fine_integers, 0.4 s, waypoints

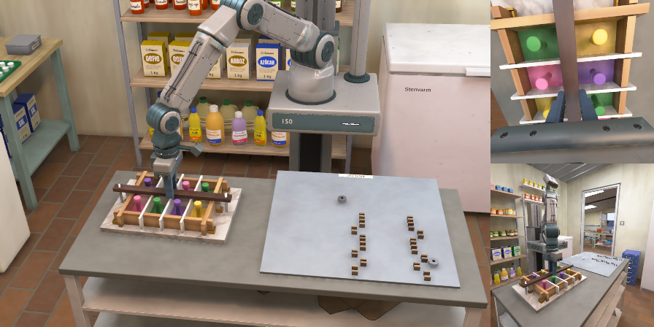R 540 -353 73, 0 -1 -100, 100 -5 0, 23. Base. Camera 1835 69 1009, -83 -14 -54, -14 99 -3
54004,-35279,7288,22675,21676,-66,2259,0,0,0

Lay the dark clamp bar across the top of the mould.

53999,-35263,6875,22757,21587,-86,20,15,1,-7
